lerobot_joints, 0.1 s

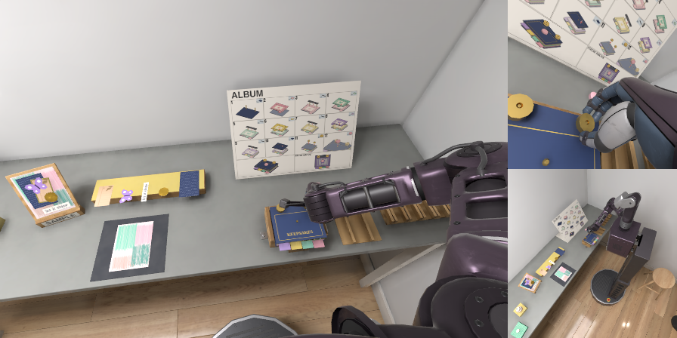R joints 63 55 -115 110 14 -69 121, 417 -257 929, 0 0 -100, 86 -51 0, 18, tips 9 24 104, 21 55 105, 5 54 104, -8 34 48, -18 33 44. Torso joints 864. Base. Camera 122 -21 1576, 57 -14 -81, -24 -97 0
{"j1.pos": 62.6, "j2.pos": 55.3, "j3.pos": -114.7, "j4.pos": 110.4, "j5.pos": 13.7, "j6.pos": -68.9, "j7.pos": 121.0, "grip.pos": 23, "thumb_x.pos": 9.0, "thumb_y.pos": 23.6, "thumb_z.pos": 103.9, "index_x.pos": 20.7, "index_y.pos": 55.0, "index_z.pos": 105.4, "middle_x.pos": 4.5, "middle_y.pos": 53.9, "middle_z.pos": 104.4, "ring_x.pos": -8.1, "ring_y.pos": 34.0, "ring_z.pos": 48.4, "little_x.pos": -18.0, "little_y.pos": 33.5, "little_z.pos": 44.0, "t1.pos": 863.9, "forward.pos": 0.0, "left.pos": 0.0, "turn_left.pos": 0.0}

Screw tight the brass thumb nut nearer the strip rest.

{"j1.pos": 62.6, "j2.pos": 55.1, "j3.pos": -114.6, "j4.pos": 110.2, "j5.pos": 13.9, "j6.pos": -69.1, "j7.pos": 121.0, "grip.pos": 32, "thumb_x.pos": 8.6, "thumb_y.pos": 19.1, "thumb_z.pos": 103.8, "index_x.pos": 20.3, "index_y.pos": 58.8, "index_z.pos": 105.3, "middle_x.pos": 4.8, "middle_y.pos": 57.9, "middle_z.pos": 104.5, "ring_x.pos": -8.1, "ring_y.pos": 33.5, "ring_z.pos": 49.0, "little_x.pos": -17.8, "little_y.pos": 33.0, "little_z.pos": 44.7, "t1.pos": 863.9, "forward.pos": 0.0, "left.pos": 0.0, "turn_left.pos": 0.0}
